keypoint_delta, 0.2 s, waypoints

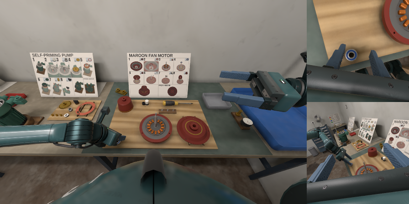R 204 177 250, -93 9 37, 37 3 93, 110. L -165 460 248, 20 88 43, 90 0 -43, 55. Base. Head 0 45. Camera 1336, 0 70 71, 100 0 0

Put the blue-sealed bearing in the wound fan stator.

R500500500 L492503498498500500498500499 B500500500
